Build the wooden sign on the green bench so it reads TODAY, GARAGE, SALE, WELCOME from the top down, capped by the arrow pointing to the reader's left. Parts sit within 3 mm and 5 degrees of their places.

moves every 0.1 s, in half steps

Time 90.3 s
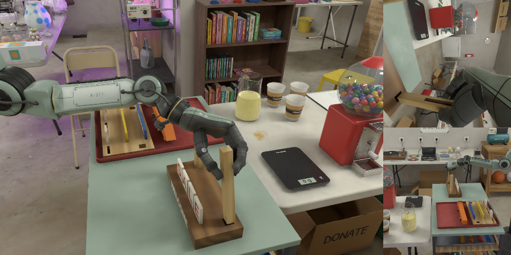C531 R522610383531563428594492533019t520536649i527574650m505574650r484569646e391573411

R498508502
R498506502
R494506503
R492502503
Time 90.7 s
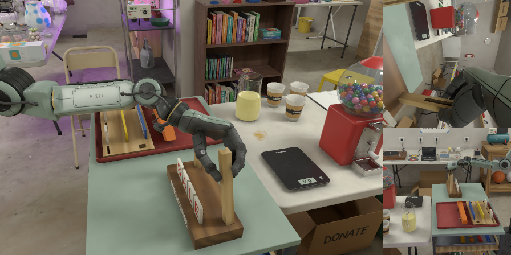C531 R521611383531563428594492533019t520536649i527574650m505574650r484569646e390573411

R502502498503500504500
R513504494506500509500
R521506490506498513500
R521510490506498513500
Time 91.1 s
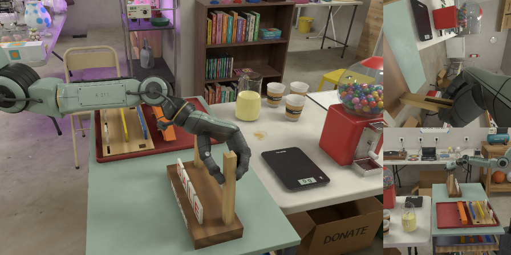C531 R524613382526567431594498534019t520536649i527574650m505574650r484569646e394571410

R515514491506500509500
R506518497
R500520500
R500518500500500500500
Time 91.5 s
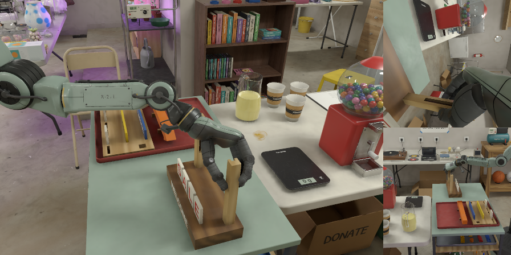C531 R525617381524569432594500534019t520536649i527574650m505574650r484569646e398568409

R500514500
R500510500
hold
R498502500
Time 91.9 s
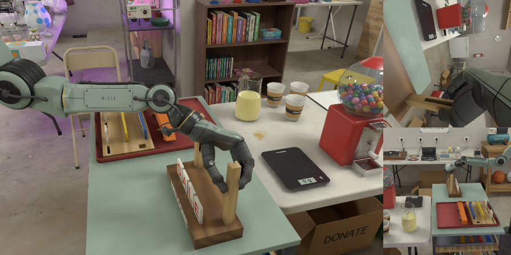C531 R525619381524569432594500534019t520536649i527574650m505574650r484569646e399568409

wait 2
Rt500508498i500495498m500497499
R500500500t501500500i500499500m500499500
Rt500499500i500501500m500501500r500501500
hold
Rt500500499i500501500m500502500r500502500
R500498500t500499500i500501500r500502500
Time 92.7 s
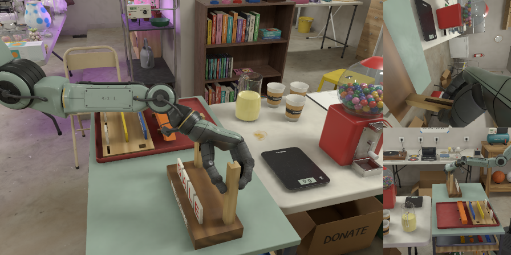C531 R525619381524569432594500534022t519534649i527575650m505575650r484569646e399568409

R500496500t500495500i500506500m500505500r500505500
R500494500t500492500i500510499m500508499r500510500
R500490500t500495500i500508500m500507500r500510500
R500484500i500504500r500510500
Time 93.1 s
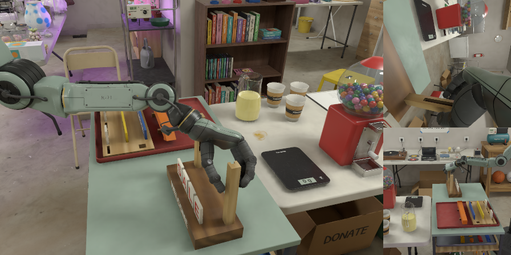C531 R525618381524569432594500534037t519527648i527584650m505583650r484579646e399568409

R500468500t500501500
R500448500i500499500
R498422500
R493410507
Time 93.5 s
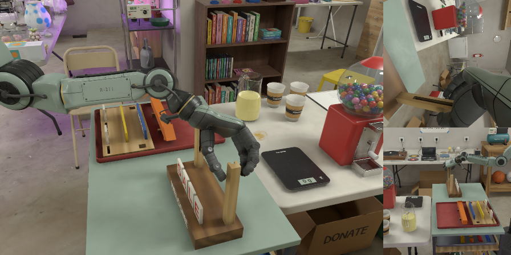C531 R525606381524569432594500534037t519528648i527584650m505584650r484585646e398568409

R474430535502500502500
R452460562
R441484578502502502500
R438496583
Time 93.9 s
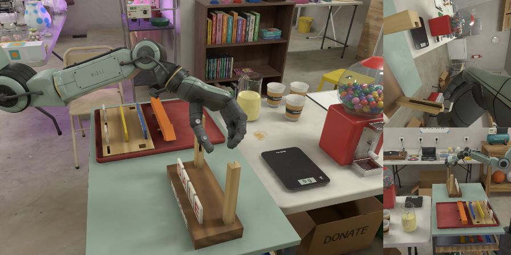C531 R516596393524571434594500534037t519528648i527584650m505584650r484585646e392572413

R436500583502502502500
R436502583505502503500
R436504585
R438506584502502502500
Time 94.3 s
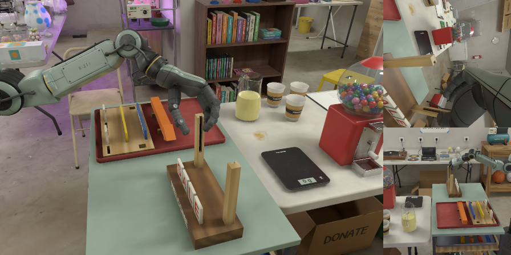C531 R502596411523573435594499533037t519528648i527584650m505584650r484585646e381578419

R439508586503502504500
R440512586503502504500
R442516586502502502500
R444520585504502501500
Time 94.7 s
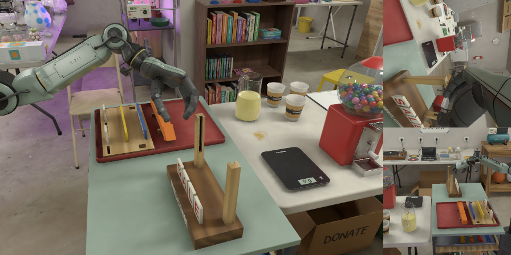C531 R489598430522574437595500532037t519528648i527584650m505584650r484585646e373581424

R447522587504502501500
R449528587503502504500
R451530586503502504500
R453532588
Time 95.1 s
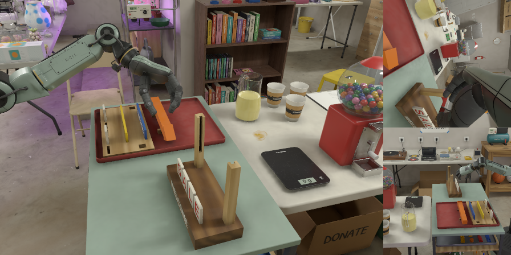C531 R477604449521576438595500531037t519528648i527584650m505584650r484585646e367582429

R457536585504500501500
R459540585504500501500
R459542585505502503500
R461544586
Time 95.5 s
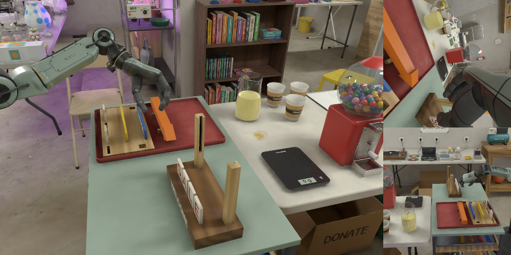C531 R468611466520577439595500531037t519528648i527584650m505584650r484585646e365582435

R463544586504500501500
R462544584
R462544584504500501500
R462544582
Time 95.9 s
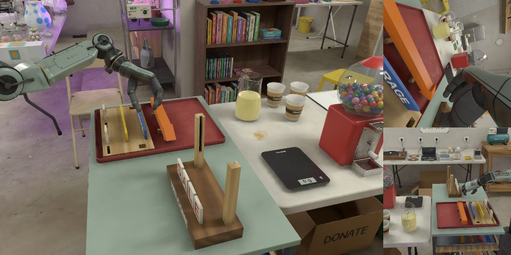C531 R459622487519579441595500530037t519528648i527584650m505584650r484585646e365579443

R462544582504500501500
R464544580
R474540558504500501500
R486532533
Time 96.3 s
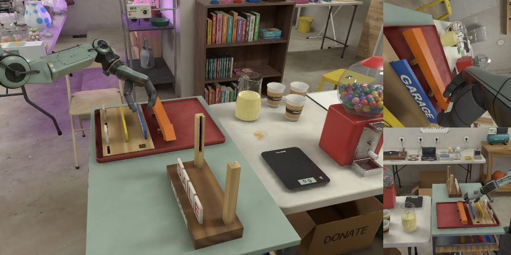C531 R451632504518580442596500529037t519528648i527584650m505584650r484585646e365575453

R494518513
R497506505502500502500
hold
R500500500
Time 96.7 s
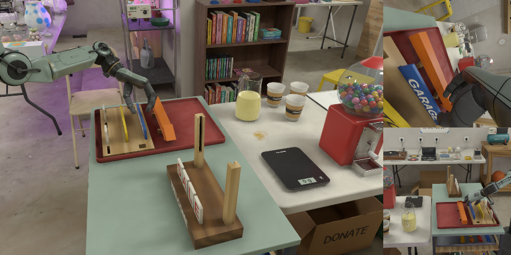C531 R450635506517580443596500529037t519528648i527584650m505584650r484585646e366574455

hold
hold
R500520498t500501500i500498500m500498500r500498500
R500542498t500505500i500494500m500494500r500494500
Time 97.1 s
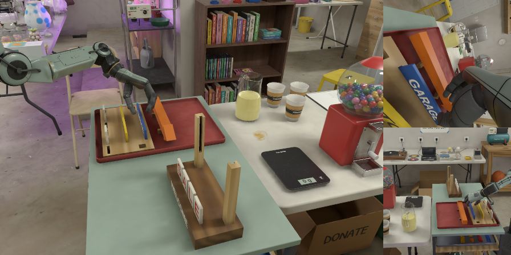C531 R450635506518581443596500529037t519528648i527584650m505584650r484585646e366574455

R500546500
R500538502t500504500i500494500m500494500r500494500
R500522502t500504500i500494500m500494500r500494500
R500508500i500494500m500494500r500494500
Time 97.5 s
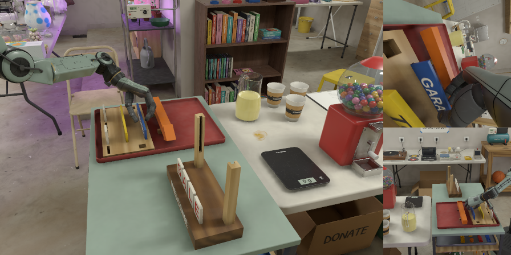C531 R450645506517580443596500529023t520533649i527576650m505576650r484577646e367572457

Rt500504500i500494500m500494500r500494500
Rt500504500i500494500m500494500r500494500
Rt500504500i500494500m500494500r500494500
Rt500504500i500494499m500494499r500494500
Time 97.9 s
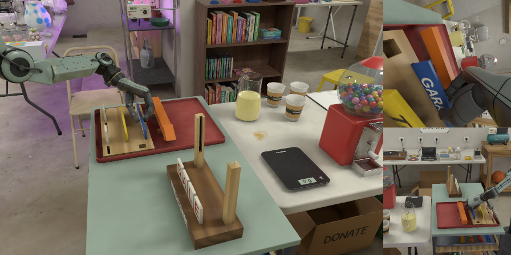C531 R450645506517580443596500529011t520538649i527568650m505568650r484569646e367572457

Rt500504500i500493499m500494499r500494500
Rt500505500i500495500r500495500
Rt500504499i500499500m500499500r500495500
Rt501512496i499495497m501498498
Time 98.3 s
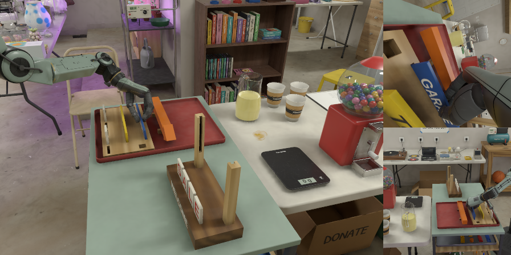C531 R450645506518581443596500529005t520540649i527565651m505564650r484562646e367572457

Rt502519493i499491495m501496497
Rt502519493i499489495m501495497
Ri500488496m500493498r500499499
R500498500m500493497
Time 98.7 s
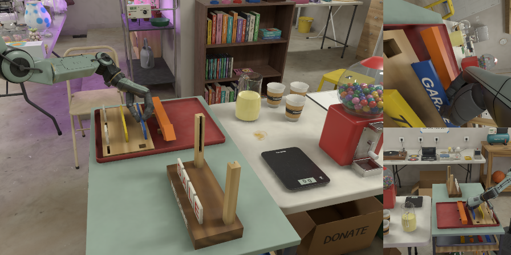C531 R450645506518580443596500529003t520543648i527565650m506565650r484560646e367573457

R500494500r500499500
R500488500i499488495
R500482500
R498476500
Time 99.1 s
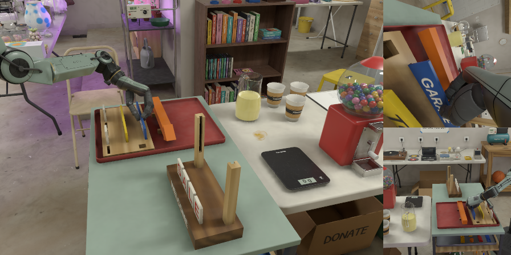C531 R450643506518580443596500530003t520543648i527564650m505564650r484559646e366573456

R498470500
R500470500
R500480500
R500492500
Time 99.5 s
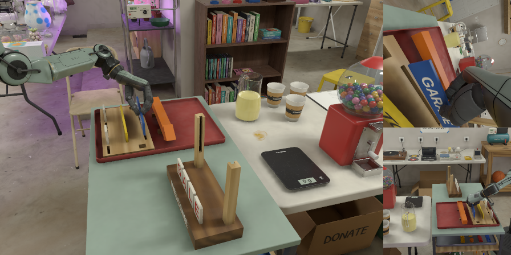C531 R450637506518581444596500530002t520543648i527564650m505564650r484559646e366574455

hold
hold
hold
R507484484500500498500
R518466466
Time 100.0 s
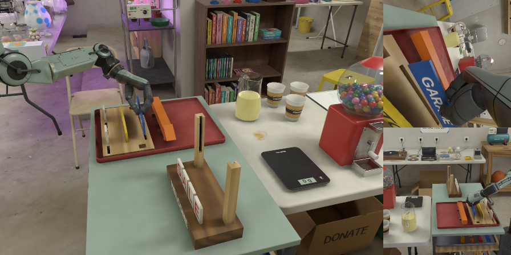C531 R450636505518580443596500530002t520543648i527564650m505564650r484559646e365574454

R529454446502500498500
R536446432501500496500
R539446426501500496500
R541444425501500496500
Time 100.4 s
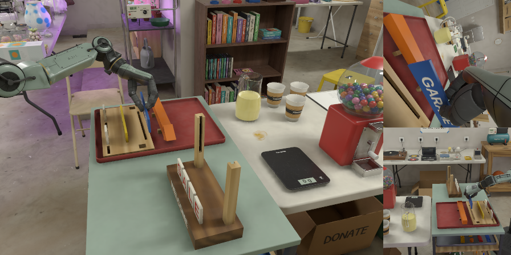C531 R457626493520581444595497530002t520543648i527564650m505564650r484559646e364579444

R541444425499498494500
R539444426499498494500
R539446426499500496500
R541446425501500494500
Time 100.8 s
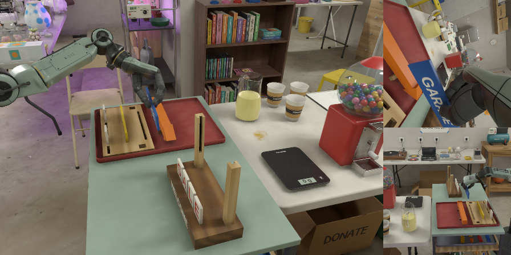C531 R467613476523581446595493531002t520543648i527564650m505564650r484559646e364581436

R543450423501500494500
R545450423499500494500
R547452424499500494500
R547456424501500494500
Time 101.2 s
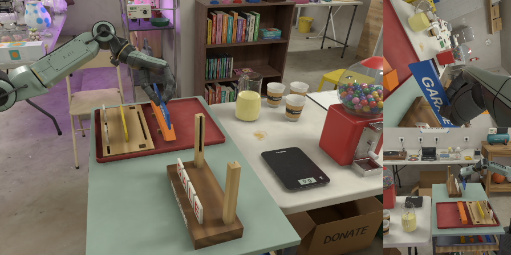C531 R477602459527580446594489531002t520543648i527564650m505564650r484559646e367582430

R549460422501498494500
R550462420501498494500
R552466419501500494500
R555470421501500494500
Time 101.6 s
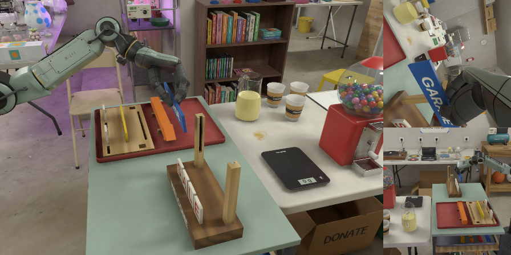C531 R488593442530579447594485532002t520543648i527564650m505564650r484559646e371581425

R557476421501498494500
R557480421503498493500
R559482420502500491500
R559484420501500492500
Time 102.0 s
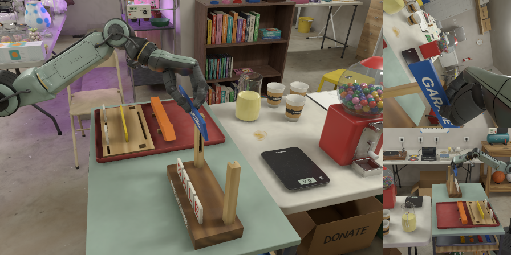C531 R503588422535579449593480532002t520543648i527564650m505564650r484559646e379579420

R557486423501498494500
R552492429503498493500
R536508453
R518524476
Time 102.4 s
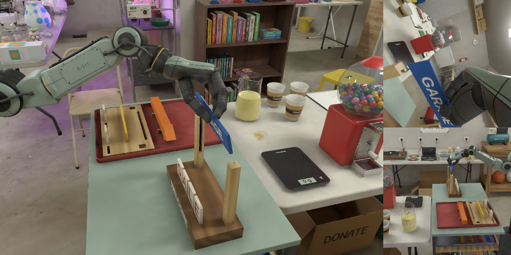C531 R514587407538578451591476533002t520543648i527564650m505564650r484559646e385576415

R505520493
R498508500500500498500
R498502502
hold
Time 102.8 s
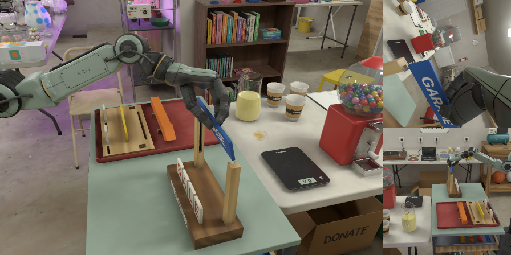C531 R515589406539578450591475533002t520543648i527564650m505564650r484559646e385577414

hold
hold
R500502500
R498504500500498498500
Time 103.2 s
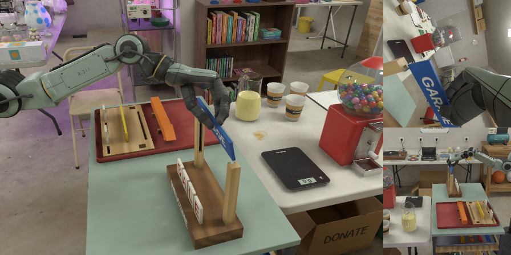C531 R515589406539578450591475533002t520543648i527564650m505564650r484559646e385577414

R498506500
R498506498
R496506499
R496504499500500502500
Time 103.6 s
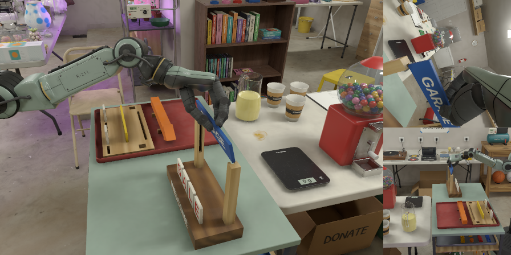C531 R515591406540577451591475534002t520543648i527564650m505564650r484559646e383577414

R502502502496500513500
R513504504493500526500
R520504507491500530500
R518504507491500528500
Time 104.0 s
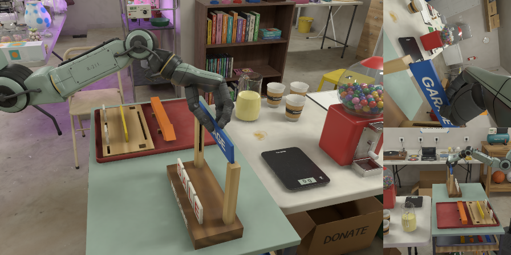C531 R516592406530580448593488534002t520543648i527564650m505564650r484559646e392572416

R509502504495500517500
hold
hold
R498498500500500500500
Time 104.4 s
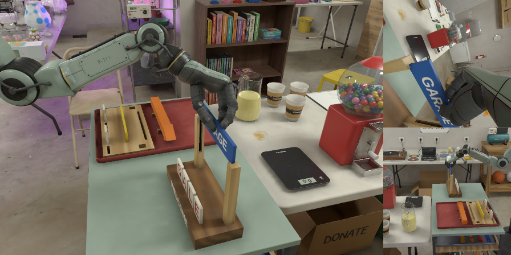C531 R517593407521581445594499534002t520543648i527564650m505564650r484559646e396569416

R500500500
hold
R500504500
R498518500
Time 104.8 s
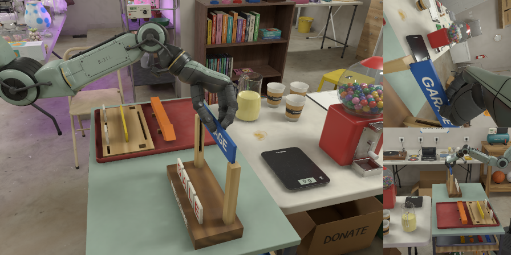C531 R517593407521581445594499534002t520543648i527564650m505564650r484559646e396569416

R500538498
R500556500
R500568500t502517495i499487495m501493497
R500572500
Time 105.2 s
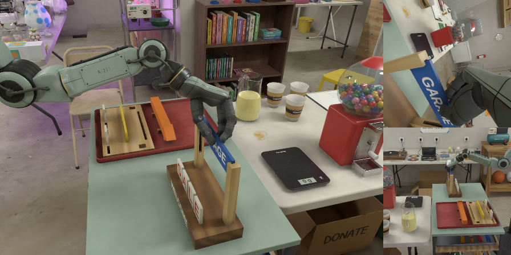C531 R518605407521581445594499534002t520543648i527564650m505564650r484559646e394571416

R498572500
R498566500
R500558500
R500540500
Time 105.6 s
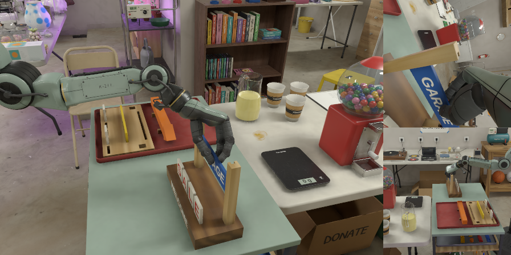C531 R517618407521581445594499534003t520543648i527564650m506564650r484559646e393572416

R500522500
R500508502
R498502500
R498502500
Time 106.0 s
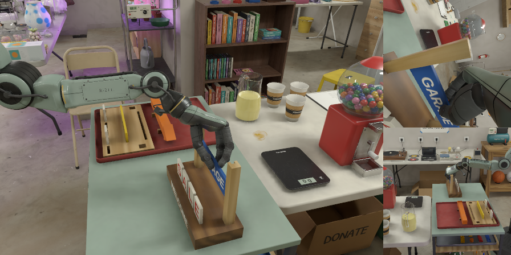C531 R517622407521581445594499534002t520543648i527564650m506564650r484559646e393572416

hold
hold
Rt501509497i500494497m500496498
R500500500t501500500i500500501m500499500
Rt500499500i500501500m500501500r500501500
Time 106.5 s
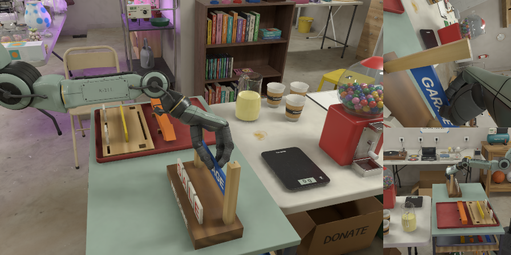C531 R517622407521581445594499534005t520541649i527565651m506565650r484559646e393572416

R500500500
Rt500500499i500501499m500501500r500502500
R500498500t500499500m500502500r500502500
R500496500t500495500i500505500m500506500r500506500
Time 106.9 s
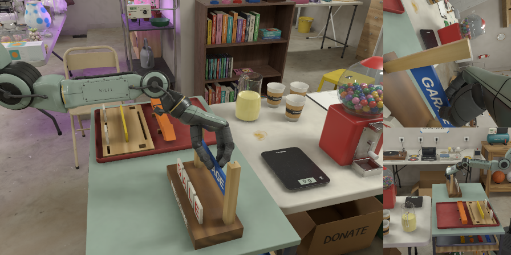C531 R517622407521581445594499534007t520540648i527566650m506566650r484561646e393572416

R500494500t500492500i500511500m500511500r500508499
R500492500t500490500i500513500m500512500r500513500
R500484500t500490500i500513500m500512500r500517500
R498466500m500508500r500512500
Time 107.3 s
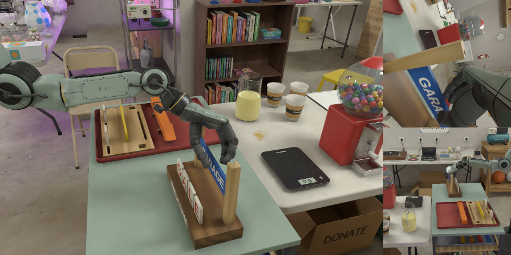C531 R517619407521581445594499535034t520529648i527581650m506581650r484578645e393572416

R492450501t500497500r500510500
R464452513t500501500
R433464522t500501500
R410486529498502500500
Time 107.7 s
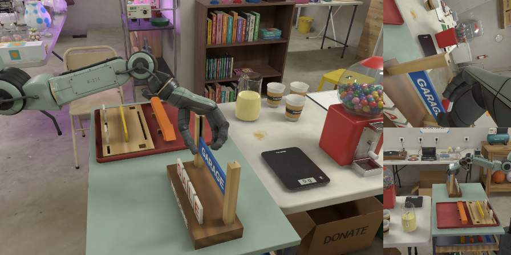C531 R507610410522581445594498535037t520528648i527584650m506584650r484585645e386576417

R402504532
R401514534
R401516534500502502500
R401516534
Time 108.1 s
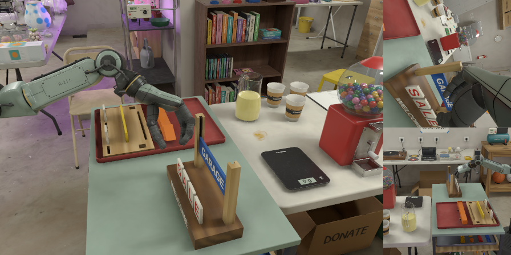C531 R485612417522581445594498534037t520528648i527584650m506584650r484585645e367584417

R403514534498502502500
R404514540498504502500
R405516548
R412518555
